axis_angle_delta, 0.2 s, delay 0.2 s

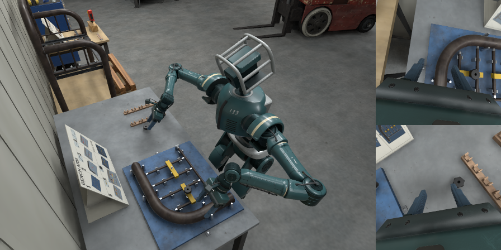R 430 -324 98, 54 -20 -82, -35 -94 0, 60. L 454 329 151, 55 -7 -83, -10 -100 1, 68. Base. Camera 766 785 1100, -35 -66 -67, -87 49 -1

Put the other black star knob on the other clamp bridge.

right position: -0.3 -6.6 -3.3; rotation: -0.03 -0.02 -1.00 9.1
left position: 0.0 0.0 0.0
base: 0.0 0.0 0.0
